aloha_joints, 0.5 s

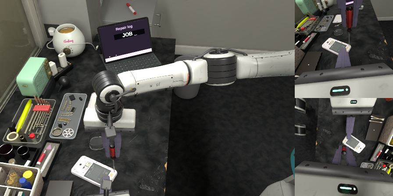R joints 81 -2 -62 32 -119 95 -66, 634 -77 122, 4 1 -100, 99 10 4, 17. L joints 56 5 -42 36 -91 58 -75, 654 -32 26, 22 -79 -58, -96 -26 0, 0. Torso joints 314. Camera 482 381 819, 8 -70 -71, -99 -11 0
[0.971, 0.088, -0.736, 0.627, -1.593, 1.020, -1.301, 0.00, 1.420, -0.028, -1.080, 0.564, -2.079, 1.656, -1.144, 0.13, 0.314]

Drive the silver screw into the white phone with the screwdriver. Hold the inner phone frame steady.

[0.973, 0.085, -0.738, 0.616, -1.596, 1.021, -1.303, 0.00, 1.408, -0.043, -1.038, 0.547, -2.128, 1.660, -0.069, 0.00, 0.314]
